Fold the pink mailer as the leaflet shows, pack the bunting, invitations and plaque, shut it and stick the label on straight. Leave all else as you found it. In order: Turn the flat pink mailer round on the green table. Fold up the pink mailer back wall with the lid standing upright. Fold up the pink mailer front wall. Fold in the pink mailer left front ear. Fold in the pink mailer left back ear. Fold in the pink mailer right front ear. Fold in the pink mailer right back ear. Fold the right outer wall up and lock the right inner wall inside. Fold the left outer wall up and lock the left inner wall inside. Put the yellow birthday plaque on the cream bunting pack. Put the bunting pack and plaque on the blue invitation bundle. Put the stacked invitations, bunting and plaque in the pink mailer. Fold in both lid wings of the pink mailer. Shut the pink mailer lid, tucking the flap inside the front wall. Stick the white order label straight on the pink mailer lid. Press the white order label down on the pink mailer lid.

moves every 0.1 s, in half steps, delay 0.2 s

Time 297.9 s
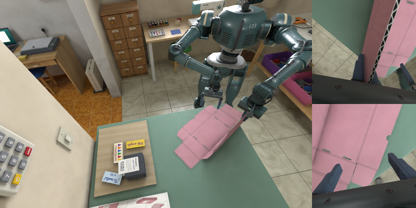C550 R576705405489593465405500532100e520634464 L606680361499600501438499579002e665607405

R521492495509506496500 L494502491500538498500
R519492495507506496500 L492502494500538498500e480504503
R513498495508506498500 L489502497500538498500
R509500496508506498500 L489502497500538498500
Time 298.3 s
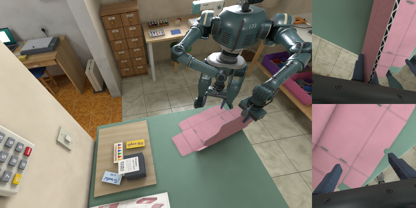C550 R581702404490596473407500536100e525633459 L604680359500600501465499594002e662609406

R507504494507506496500 L485504499500538500500
R501508498509506496500 L484504500500538498500
R494510501509506496500 L480502503500538498500
R491512506507506496500 L477504508500538498500
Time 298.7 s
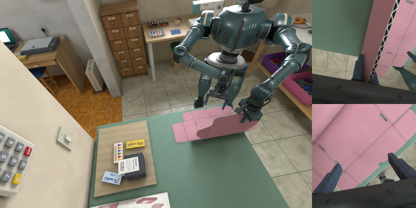C550 R582703403491597479409500540100e527633458 L602679358500600500491500600003e658611406

R488516511507506496500 L478504510500538498500
R487518515507506496500 L476504512500538498500
R494518516507506496500 L475504514500540498500
R504518516507504496500 L474504519500540498500e479498507
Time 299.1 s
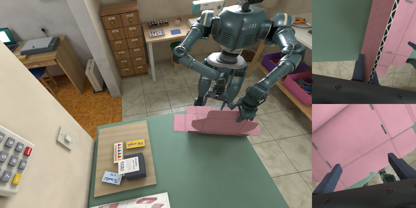C550 R580706405493599485410500544100e526635459 L597679360500600500518500598002e655612408

R514518513507504496500 L475506523500538498500e481494507
R517518512507506496500 L477510522500536498500
R512512507 L483510516501524498500
hold
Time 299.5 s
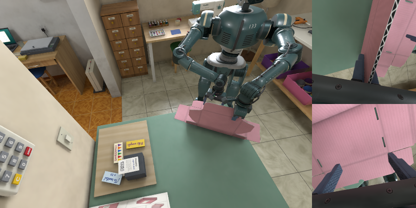C550 R581709408495599489412500547100e526637459 L593679363499600500541501591003e652612408

L499510504
hold
L501510506501502498500
L504510517
L510510531
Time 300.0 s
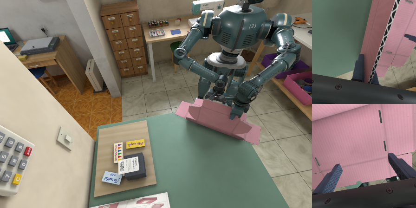C550 R583710409495599491412500548100e527638459 L591679365499600500547501588002e651612409

L511510538501504498500
L513512538
L511512526
hold
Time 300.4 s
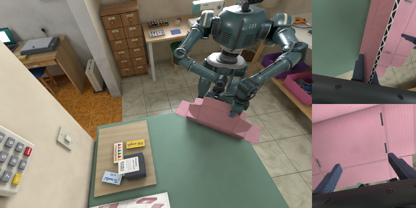C550 R582710409495599491412500548100e527638459 L592679369498600499549502587003e657609407

hold
hold
L510514524
L518516539505500495500
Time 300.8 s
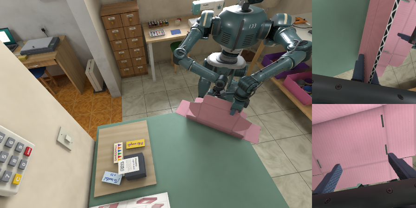C550 R582710409495599490412500548100e527638459 L593679371498600498549503587003e659608407

L517516535
hold
hold
hold
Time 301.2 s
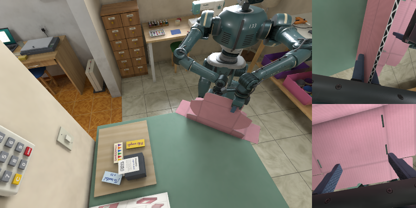C550 R583710409495599490412500548100e527638459 L595678376498600498549503587003e664606406

L502514508
L502512508
L501508506
R497506497 L501506506
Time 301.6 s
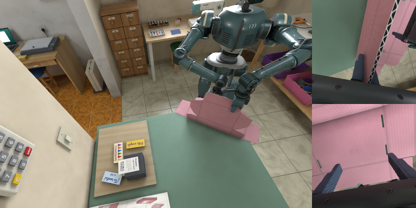C550 R583710409495599490412500548100e527638459 L595678376498600498549503587003e664606406

R488532476
R481560455
R482576459
R488572474500502500500
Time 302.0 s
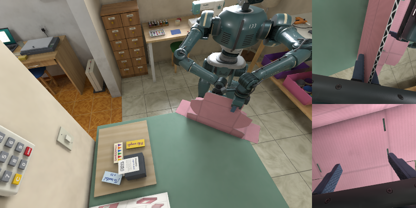C550 R581715406495599491412500548100e528639459 L595678376499600499549502587003e664606406

R495556489
R499536496
R500526500
R500524500 L501508504503500497517
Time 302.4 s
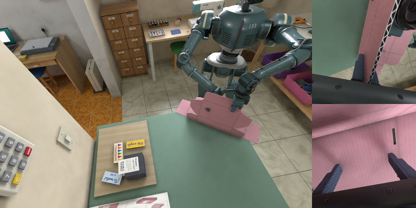C550 R579728401495599491413500549100e533646457 L595678376499600499549502587003e663606406

L501508504
R500520500
hold
L505498497
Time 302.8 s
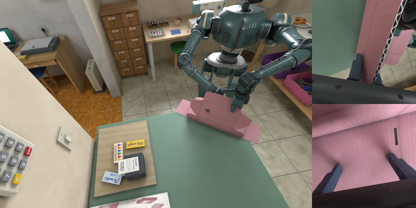C550 R579729401495599491413500549100e534647457 L596679377499600499549501587016e663606406

L535478481e526480498
L567456463500498500480e559470496
L591454459498496507500e592466496
L600468471495494512500
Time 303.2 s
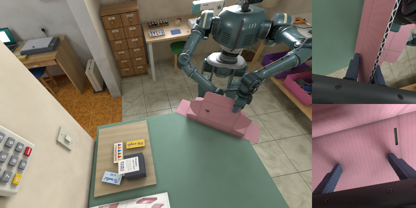C550 R579729401495599491413500549100e535647457 L602674373500600500549500587017e669603405

L600494490492492516500
L591520511490490519500
L572550534493490520500
L552568551492490518500e594520522
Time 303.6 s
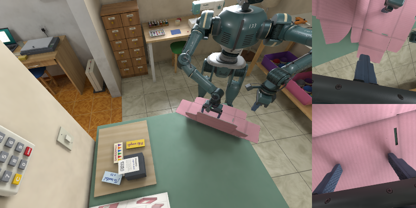C550 R579729401495599491413500549100e534647457 L621671371491599495544509589000e688600406

L538580563492492518500e576522523
L533580566490492519500
L531582567492490518500
L529582567493490520500
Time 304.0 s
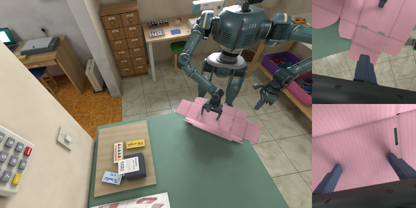C550 R579729401495599491413500549100e534647457 L632684382477596487536521591000e709604410

L524582566491490521500e558572527
Re503510503 L520580567491490521500e555580530
L516578566489490521500
L515578568489490521500
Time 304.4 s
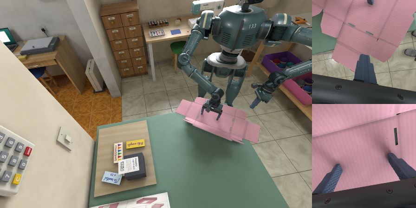C550 R579729401495599491413500549100e534647457 L638703399464590478523532592000e725619417

L510576567489488521500
L506578568489488523500
L503576569487488524500
L500572568489490523500
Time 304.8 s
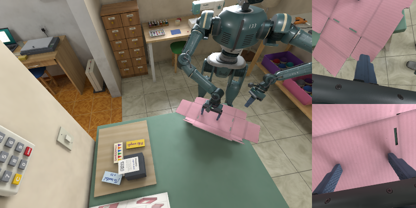C550 R579729401495599491413500549100e534647457 L641717413454583469512541591000e730631422

L498544544493494514500
L499516515497498505500
L498502499
hold
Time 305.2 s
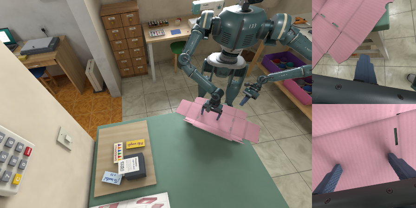C550 R579729401495599491413500549100e534647457 L641728424446574461501547588000e733647430

L497508497
L481542490
L461578483e444552481
L445584468e430554474
L441560453e434540473
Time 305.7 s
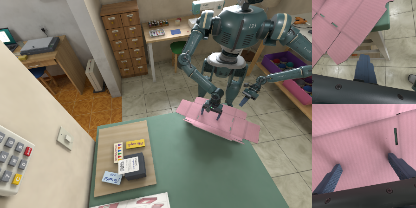C550 R579729401495599491413500549100e534647457 L638734423446575461501547588000e727653428

L454506456e460506473
L469456466e485474473
L479424480e502456475
L478412485e503454477
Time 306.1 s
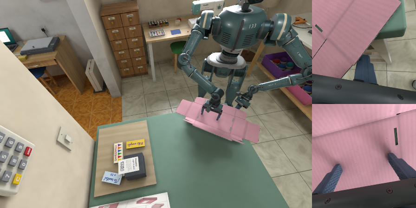C550 R579729401495599491413500549100e534647457 L629743416446575461501547588000e718658424

L474416486e501456477
L471424482e492460477
L467440467e486464475
L463454451e475468473
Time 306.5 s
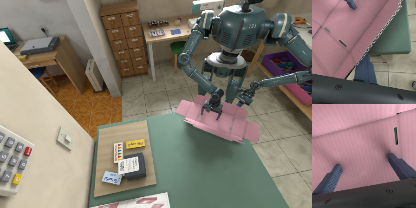C550 R579729401495599491412500548100e534647458 L625727412446575461501547588000e718649419

L457468441
L456484437
L456508437
L466520445500500500500
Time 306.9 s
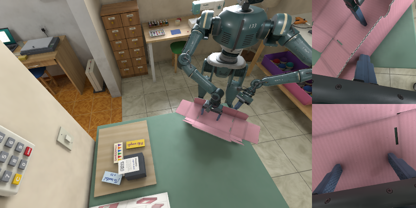C550 R579729400495599491413500550100e535647457 L618719404447575461501547589000e714643414

L504506485507502494500
L547484525514502490500e529454499
L581492538518502487500e554452511
L592514531517502486500e558462519
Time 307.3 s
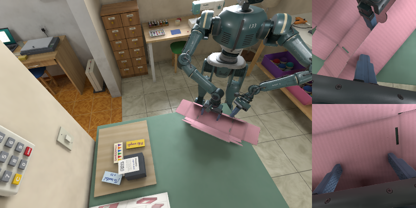C550 R579729400494599491413500550100e535647457 L614719397448577464503544590000e710638411

L590530505519502485500
L575534480519502485500
L534522453517502486500e486466487
L489504439514500488500e459478475
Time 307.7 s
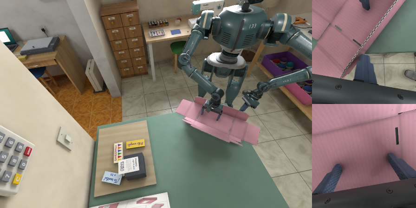C550 R579729400494599491413500550100e535647457 L632722400455586475508531595000e719630414

L452488446511500493500e446490472
L437482460505500497500e440496473
L428484483501500498500e441502477
L424488502e442508481
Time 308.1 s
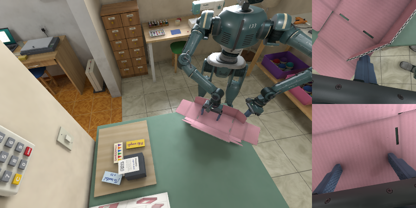C550 R579729400494599491413500550100e535647457 L631723391460590483510523597000e712628410

L431496529e449510486
L442500549e461514491
L458510566
L478516561
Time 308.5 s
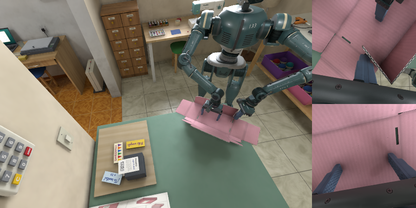C550 R579729400494599491413500550100e535647457 L614720392462591483510522597000e698629405

L497504505500500502500
L513486443505500505500
L531484426514498513500
L544492442520494522500
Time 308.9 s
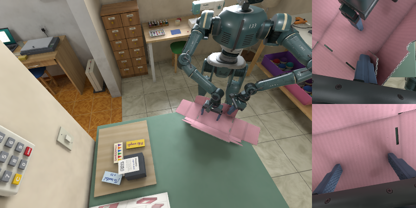C550 R579729400494599491413500550100e535647457 L611721398461590484510522597000e697630405

L541500441523494527500e559516521
L531500423523494527500e552554528
L525504409523494527500e529574528
L524504404521494526500
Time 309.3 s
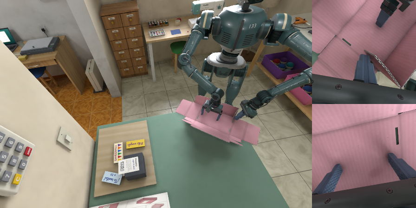C550 R579729400494599490413500550100e535647457 L618719387450586492505511599000e706630408

L523504402519494526500
L520504406519496526500
L514502431515496519500
L506500466506498509500
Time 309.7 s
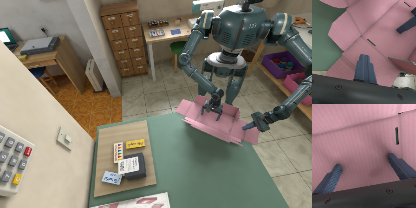C550 R579729400494599491413500550100e535647457 L624720365433574503498494600000e705647412

hold
hold
hold
hold
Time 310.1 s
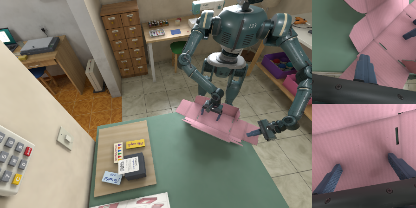C550 R579729400494599491413500550100e535647457 L626720358429570506498490599000e701649412

hold
L502500500
hold
hold
hold
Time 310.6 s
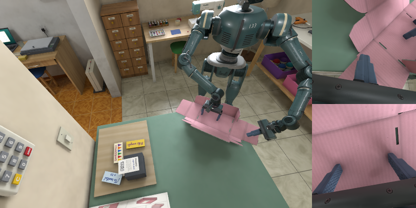C550 R579729400494599491413500550100e535647457 L626720358429570505497490599000e702649412

L477520466494486501500
L455538433489472505500
L443548419487464505500
L448544422487466505500
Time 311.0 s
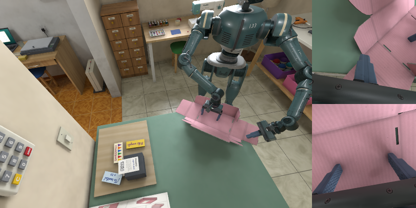C550 R579729400494599490413500550100e535647457 L623723354428570499491493599000e700650412

L457530457490478502500
L466510496e485500499
L486488518
L503472530500500498500
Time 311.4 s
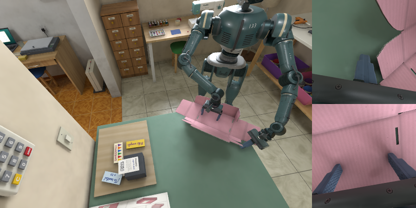C550 R579729400494599491413500550100e535647457 L613730343428567480473500596000e682657412

L513458544499510496500
L508452560499522494500
L495460571498528492500
L479470575498530492500e527462491
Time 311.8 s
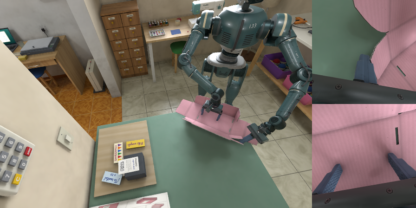C550 R579729400494599491413500550100e535647457 L614721352429568484479501598000e697650411

L462486573498530492500
L448498564498528492500
L434512549498528492500
L429522528498528492500
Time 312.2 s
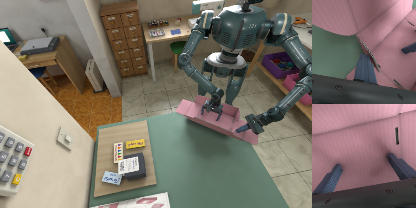C550 R579729400494599491413500550100e535647457 L609717365430572495497504600000e701644410

L430538509498530490500
L441538496498530490500
L476500495498522484500
L514456497498516476500e487442481
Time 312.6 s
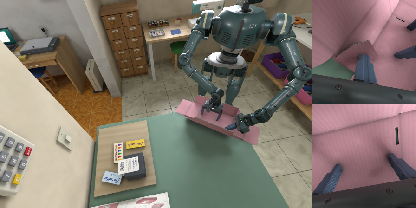C550 R579729400494599491413500550100e535647457 L594723370436576510521505598000e681649409

L538434489495512472500
L543440483497510470500
L541452484499510469500
L534458486499512469540
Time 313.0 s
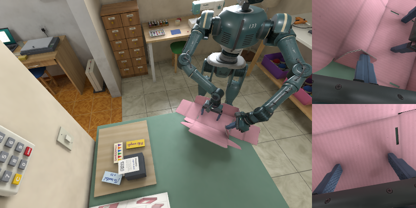C550 R579729400494599491413500550100e535647457 L599712369452587514532502595000e679637405

L524474490497512472540
L515486494497512472540
L512494497497512472540
L509496496497512470540
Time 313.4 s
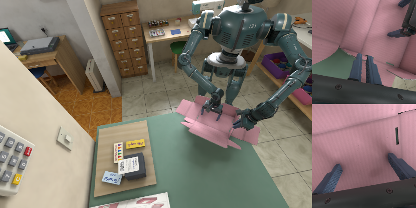C550 R579729400494599491413500550100e535647457 L604706367473595516540496592019e674630404

L507498496497510470540
L506498499497512472540
L506500499499512471540
L508500498497510472540
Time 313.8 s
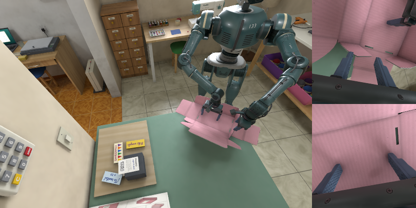C550 R579729400494599491413500550100e535647457 L606705367494599515546489588055e664627405

L502500500498506482540
L501500498501502494537
hold
L500502498500500500500
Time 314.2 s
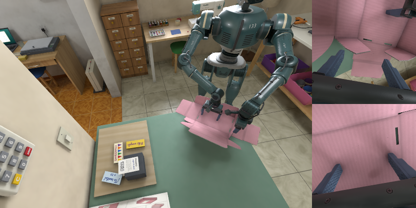C550 R579729400494599491413500550100e535647457 L607704367508599514549484586087e656628407

hold
hold
L499528496502500500500
L498550500504498499500
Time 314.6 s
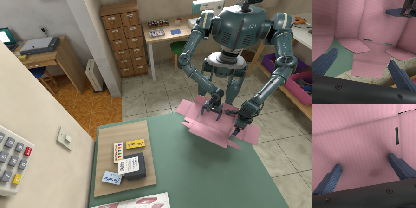C550 R579729400494599491413500550100e535647457 L607704367508599514549484586110e656628407

L506542517e504510499
L518510531
L529494544
L532496554
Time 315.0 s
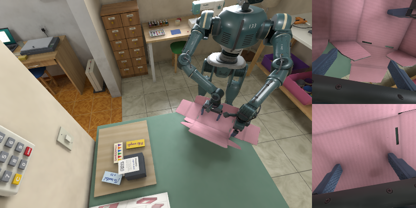C550 R579729400494599491413500550100e535647457 L609710370508599515548483586110e657629407

L533506558
L532516556501500498500
L522522538494500501500
L510524516485502508487
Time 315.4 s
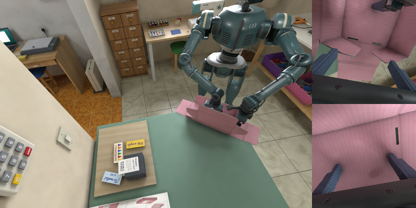C550 R579729400494599490413500550100e535647457 L614709379508599514548484586110e669624404

L500522500487502507500e514492499
L494518491497500503474e496502501
L489520488499500502500
L489520488497500503480
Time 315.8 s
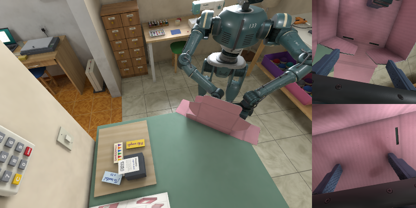C550 R579729400494599490413500550100e535647457 L616711382503600505549494587092e676621403

L488522486495502503500
L486522487493502504495
L489528490495500503500
L494532493498500500500
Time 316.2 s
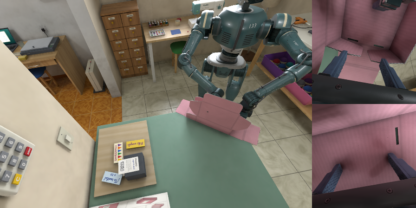C550 R579729400494599490413500550100e535647457 L614712380500600500549500587068e676622403

hold
L501532496
hold
hold
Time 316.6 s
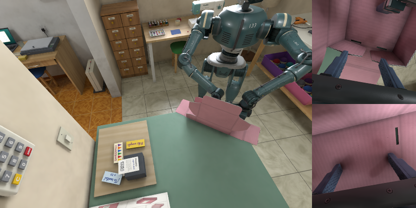C550 R579729400494599490413500550100e535647457 L613712379498600497549503587068e676622403

R501476514501500498460
R500434525501502496460
R488406536496508491460
R479414559492514485460
R472428573489520482460
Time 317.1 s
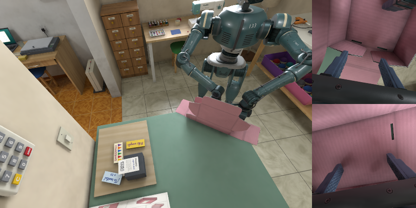C550 R579720404496599489414502551086e527642460 L613712379498600497549504587068e676622403

R469436577489522480460
R467456584488524478460
R465478591486526477460
R463504593486528475460
